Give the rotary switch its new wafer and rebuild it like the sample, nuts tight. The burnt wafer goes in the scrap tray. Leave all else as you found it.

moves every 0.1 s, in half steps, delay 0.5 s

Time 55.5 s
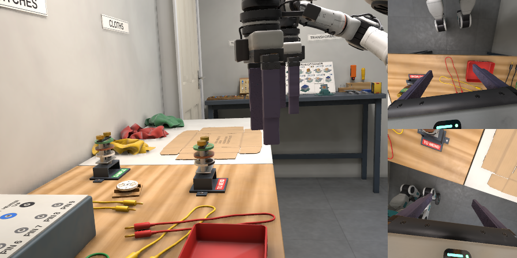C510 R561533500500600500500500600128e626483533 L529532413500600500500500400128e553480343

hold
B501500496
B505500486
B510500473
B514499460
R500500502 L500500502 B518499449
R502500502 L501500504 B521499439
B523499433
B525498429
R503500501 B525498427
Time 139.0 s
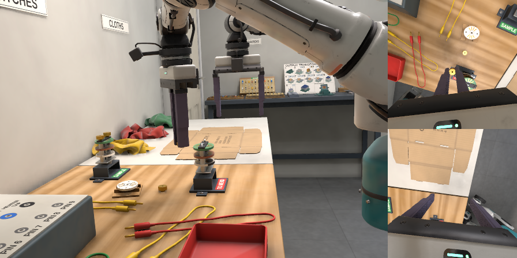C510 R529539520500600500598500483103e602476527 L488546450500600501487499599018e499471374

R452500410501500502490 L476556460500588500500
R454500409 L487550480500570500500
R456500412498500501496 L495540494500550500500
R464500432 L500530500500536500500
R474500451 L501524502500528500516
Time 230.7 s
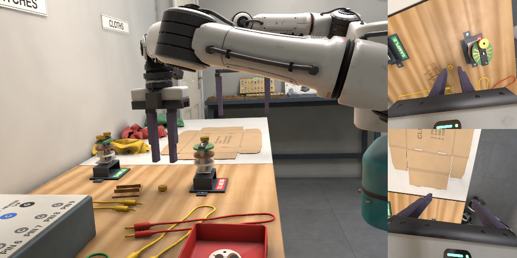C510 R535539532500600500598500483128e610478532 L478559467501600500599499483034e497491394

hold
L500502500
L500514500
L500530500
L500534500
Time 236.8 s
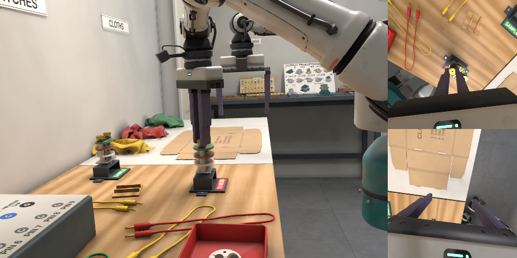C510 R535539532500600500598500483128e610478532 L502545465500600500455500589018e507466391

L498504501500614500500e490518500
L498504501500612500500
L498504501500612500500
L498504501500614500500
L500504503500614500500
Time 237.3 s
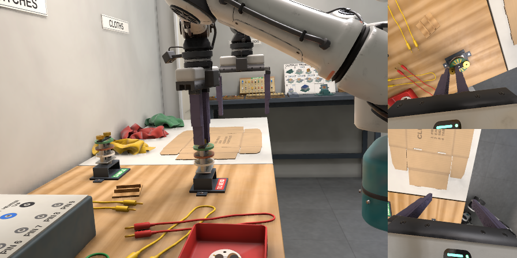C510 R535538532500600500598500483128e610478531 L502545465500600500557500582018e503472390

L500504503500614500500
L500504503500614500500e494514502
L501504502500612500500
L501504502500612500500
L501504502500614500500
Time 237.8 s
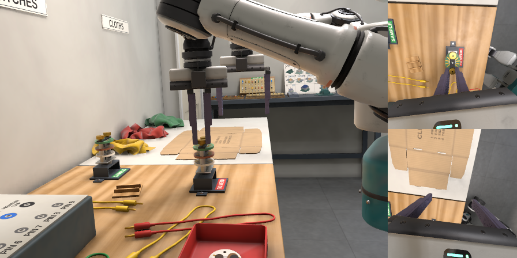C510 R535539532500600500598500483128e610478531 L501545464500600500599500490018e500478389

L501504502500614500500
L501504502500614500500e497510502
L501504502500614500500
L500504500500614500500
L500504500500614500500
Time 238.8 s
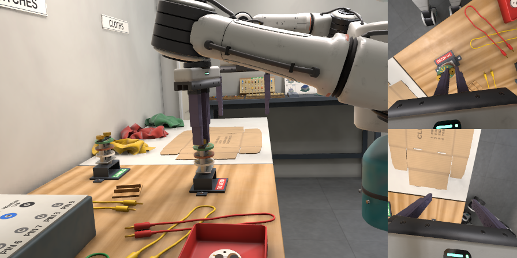C510 R535539532500600500598500483128e610478532 L501545465500600501429500429018e496487390

hold
hold
L500500500500492500500
L500500500500450500500
L500500500500406500500e503484495
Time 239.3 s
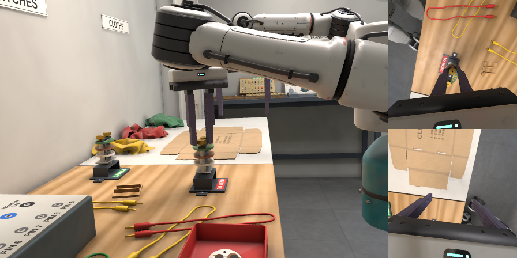C510 R535539532500600500598500483128e610478532 L501546465500600500404500472027e496489391

L500498500500388500500
L500498500500384500500
L500500500500382500500
L500500500502382499500
L500500500502384499500e505482496
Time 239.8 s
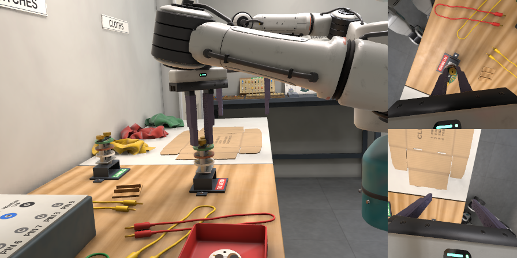C510 R535539532500600500598500483128e610477531 L501546465500600500421500439027e496488390

L499500498500384500500
L500498500500384500500
L500500500500384500500
L500500500500382500500
L502500499500382500500e509478498
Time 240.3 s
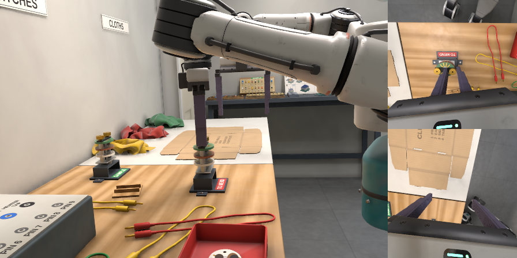C510 R535539532500600500598500483128e610477532 L501546465500600500509500400027e497485390

L503500500500384500500
L500500500500384500500
L498500501500382500500
L500498500500382500500e513476500
L500498500500384500500
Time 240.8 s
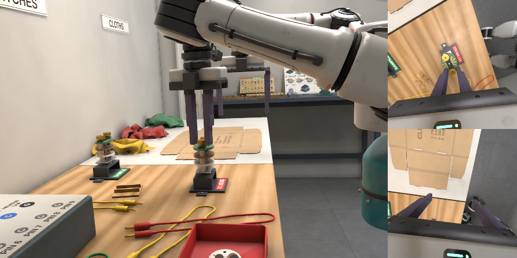C510 R535539532500600500598500483128e610477532 L501546465500600500594500465027e499481390

L500500500500384500500
L500500500500384500500
L500500500500384500500
L500500500500384500500e519472505
L500498500498382501500
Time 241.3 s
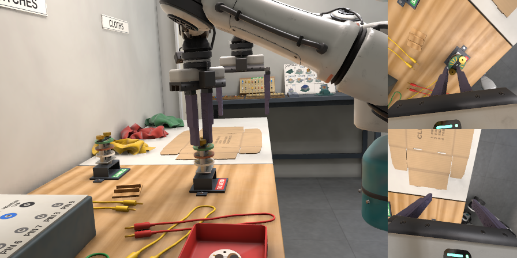C510 R535539532500600500598500483128e610478532 L501545465500600500572500569027e501475390

L500498500500382500500
L500500500500384500500
L500500500500384500500
L500500500500392500473
L502500499500434500500
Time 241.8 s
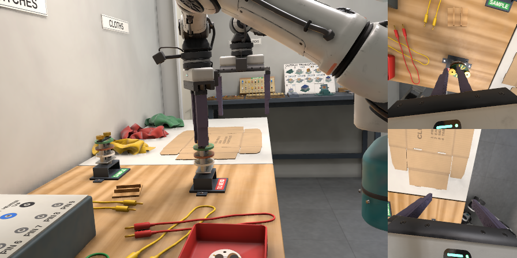C510 R535539532500600500598500483128e610478531 L501545465500600500470500595027e505468390

L500500500500476500500
hold
hold
L500500500500502500500
hold
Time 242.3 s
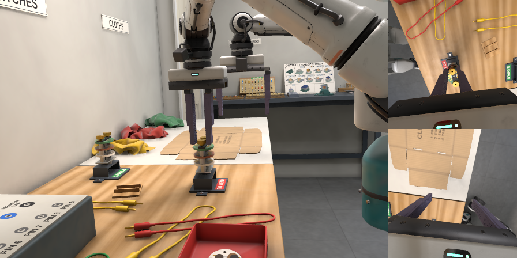C510 R535539532500600500598500483128e610478531 L501545465500600500402500522024e511462392

hold
L500500500500550500500
L500500500500600500500
L500500500500616500500e481520495
L500500500500616500500
L500500500500616500500
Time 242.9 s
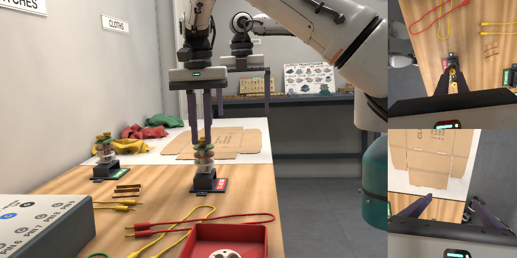C510 R535539532500600500598500483128e610478531 L501545465500600500402500518019e512461392

L500500500500616500500
L500500500500616500500
L500500500500616500500
L500500500500618500500
L500500500500618500500e490518500
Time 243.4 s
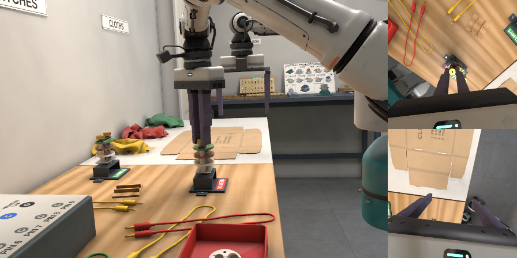C510 R535539532500600500598500483128e610477532 L501545465500600500446500584019e507466391

L500500500500616500500
L500500500500616500500
L500500500500618500500
L500500500500618500500
L500500500500616500500
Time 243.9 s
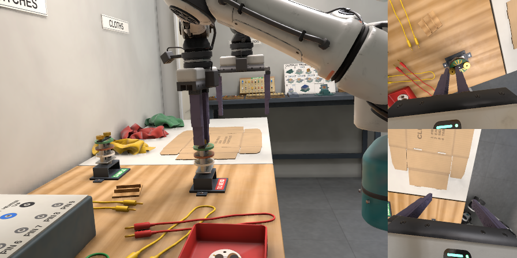C510 R535539532500600500598500483128e610478532 L501545465500600500561500579019e502474390

L500500500500616500500e494512502
L500500500500616500500
L500500500500618500500
L500500500500618500500
L500500500500616500500
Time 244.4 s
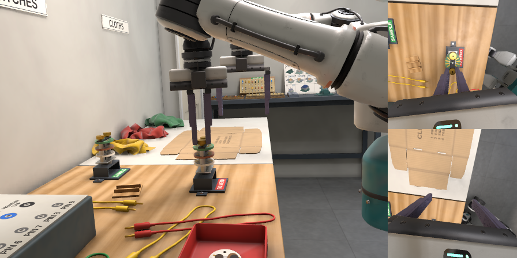C510 R535539532500600500598500483128e610478531 L501545465500600500600500490019e499479389

L500500500500616500500
L500500500500618500500e498508501
L500500500500618500500
L500500500500616500500
L500500500500616500500
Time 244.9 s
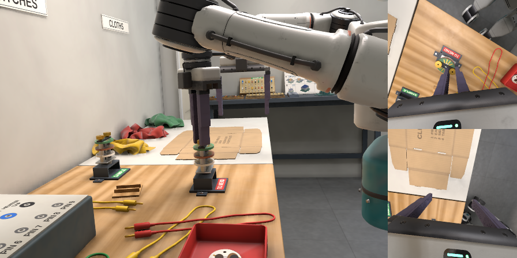C510 R535539532500600500598500483128e610477532 L501545465500600500535500406019e497484390

L500500500500608500510
L500500500500568500508
L500500500500524500500
hold
hold
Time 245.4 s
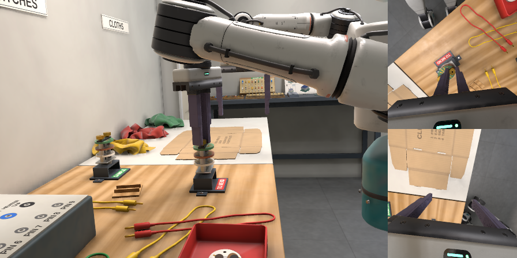C510 R535539532500600500598500483128e610478532 L501545465500600500431500428019e496488390

hold
L500500500500492500500
L500500500500450500500
L500500500500406500500e503484498
L500500500500386500500
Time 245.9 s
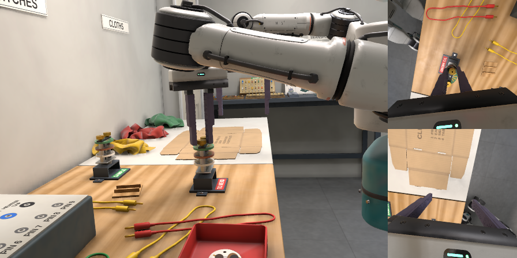C510 R535539532500600500598500483128e610478531 L501545465500600500404500472027e496490391

L500500500500384500500
L500500500500384500500
L500498500500382500500
L500498500500382500500e507480499
L500500500500384500500
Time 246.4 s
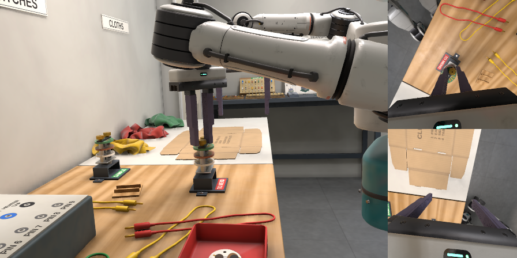C510 R535539532500600500598500483128e610477532 L501545465500600500421500439027e496488390

L501500502500384500500
L500500500500384500500
L500500500501384502500
L500500500501382502500e508478497
L500500500500382500500
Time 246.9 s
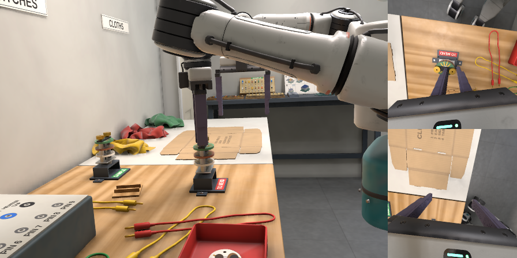C510 R535539532500600500598500483128e610477532 L501545465500600499520500402027e497484390

L500500500500384500500
L500500500500384500500
L500500500500384500500e512478499
L500500500500382500500
L500500500500382500500
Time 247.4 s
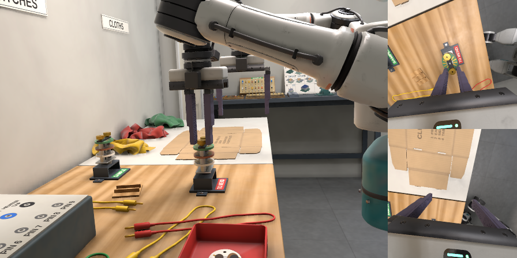C510 R535539532500600500598500483128e610477532 L501545465500600500597500475027e499479390

L500500500500384500500
L500500500500384500500e517472502
L500498500501384502500
L500498500500384500500
L500500500500382500500
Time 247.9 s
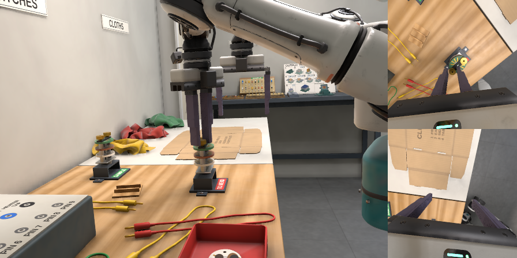C510 R535539532500600500598500483128e610478532 L501545465500600500564500577027e502474390

L500500500500382500500
L500500500500384500500
L500500500500392500473
L500500500500434500500
L500500500500478500500
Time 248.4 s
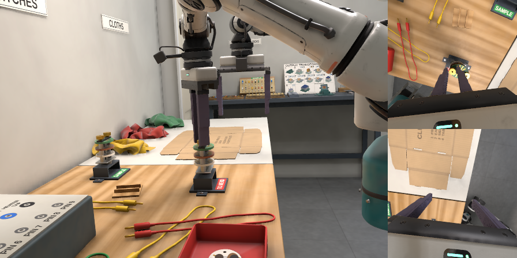C510 R535539532500600500598500483128e610477532 L501545465500600500459500591027e506467390

hold
hold
hold
hold
hold
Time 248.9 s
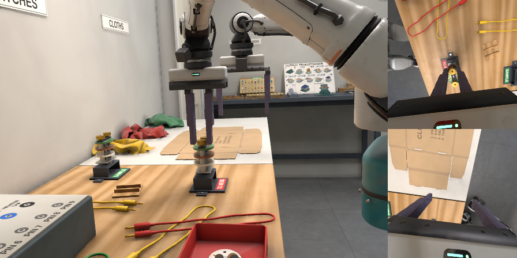C510 R535539532500600500598500483128e610477532 L501545465500600500402500519027e511462391

L500500500500550500500
L500500500500600500500e483518495
L500500500500614500500
L500500500500616500500
L500500500500616500500
L500500500500616500500
L500500500500618500500
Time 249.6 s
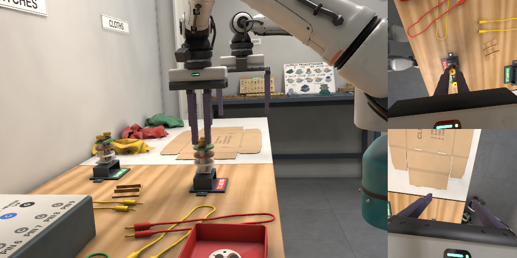C510 R535539532500600500598500483128e610477532 L501545465500600500406500533019e510463391

L500500500500618500500
L500500500500616500500e490518500
L500500500500616500500
L500500500500616500500
L500500500500618500500
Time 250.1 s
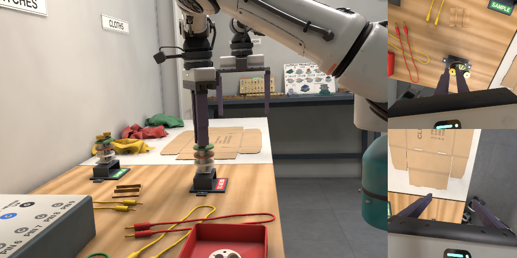C510 R535539532500600500598500483128e610477532 L501545465500600500487500599019e504469390

L500500500500618500500
L500500500500616500500
L500500500500616500500e494512502
L500500500500618500500
L500500500500618500500
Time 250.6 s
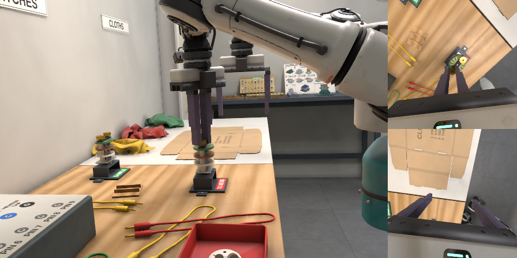C510 R535539532500600500598500483128e610478531 L501545465500600500584500555019e501476389

L500500500500616500500
L500500500500616500500
L500500500500618500500
L500500500500618500500e497510500
L500500500500616500500
